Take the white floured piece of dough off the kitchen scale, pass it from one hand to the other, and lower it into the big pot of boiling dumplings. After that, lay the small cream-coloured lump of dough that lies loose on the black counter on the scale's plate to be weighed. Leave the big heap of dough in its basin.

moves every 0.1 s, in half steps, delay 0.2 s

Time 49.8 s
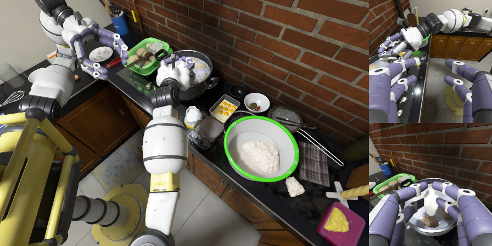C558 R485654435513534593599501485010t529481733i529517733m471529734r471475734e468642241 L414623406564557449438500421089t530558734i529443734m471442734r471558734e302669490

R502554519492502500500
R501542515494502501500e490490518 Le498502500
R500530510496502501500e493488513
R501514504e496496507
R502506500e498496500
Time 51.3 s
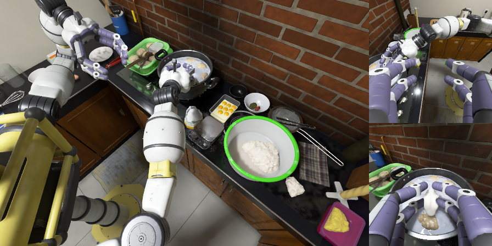C558 R486667441515540590599500484010t529481733i529517733m471529734r471475734e464643248 L414623406564557449438500421089t530558734i529443734m471442734r471558734e301669489

Rt500473501i500533501m500522500r500475500
Rt500476500i500527500m500520500r500478500
hold
hold
Ri500502500
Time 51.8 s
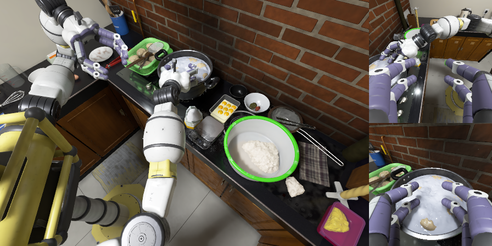C558 R486667441515540590599500484073t529450735i529549735m471550735r471450735e465642247 L414623406564557449438500421089t530558734i529443734m471442734r471558734e301669489

hold
hold
hold
hold
hold
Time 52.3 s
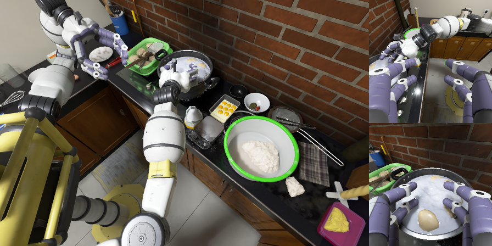C558 R486667441515540590599500484079t529448735i529552735m471553735r471447735e465642247 L414623406564557449438500421089t530558734i529443734m471442734r471558734e301669489

hold
hold
hold
hold
hold
